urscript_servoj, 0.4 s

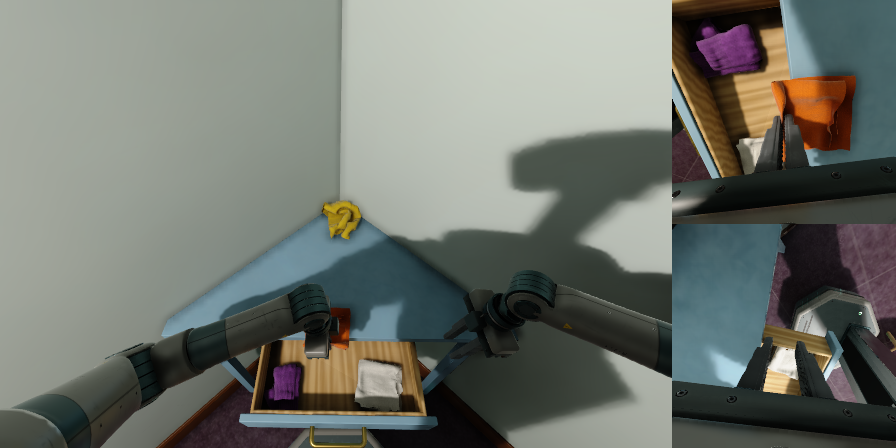R joints 21 63 -55 126 -120 71 -40, 372 -288 873, -1 24 -97, -100 -7 0, 35. L joints 26 21 -67 114 -149 96 -18, 395 24 818, 6 -10 -99, 100 -2 7, 5. Torso joints 873. Base. Head 0 49. Camera 132 -2 1596, 66 0 -75, 0 -100 0
servoj([0.3666, 1.0950, -0.9518, 2.1907, -2.0924, 1.2466, -0.7017]) # right
rq_move(185) # right
servoj([0.4587, 0.3697, -1.1753, 1.9948, -2.5949, 1.6821, -0.3211]) # left
rq_move(245) # left
set_torso([0.873])
set_base([0.000, 0.000, 0.0000])
set_head([-0.0003, 0.8480])

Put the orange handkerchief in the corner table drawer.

servoj([0.3670, 1.0947, -0.9519, 2.1897, -2.0921, 1.2466, -0.7022]) # right
servoj([0.3840, 0.3971, -1.2112, 1.9882, -2.6419, 1.5982, -0.3122]) # left
rq_move(242) # left
set_base([0.000, 0.000, 0.0003])
